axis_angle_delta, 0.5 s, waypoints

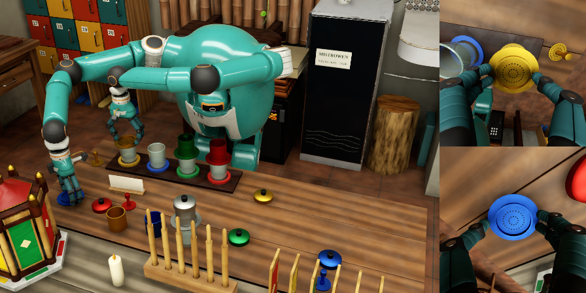R 601 -332 781, 1 0 -100, 54 84 1, 74, tips 0 -46 146, 12 45 147, -12 45 147. L 364 -235 870, 1 -1 -100, 9 -100 1, 64, tips 0 40 146, 12 -41 147, -12 -40 147. Base. Camera 1580 525 1723, -80 -27 -54, -31 95 -2

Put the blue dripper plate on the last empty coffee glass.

right position: 0.0 0.0 -0.1; rotation: -0.35 0.93 0.05 0.1; gripper: 4.9; thumb: 0.0 1.5 0.0; index: 0.0 -1.0 -0.1; middle: 0.0 -1.0 -0.1
left position: 0.0 0.0 0.2; gripper: 7.2; thumb: 0.0 0.7 0.0; index: 0.0 -0.5 0.0; middle: 0.0 -0.6 0.0
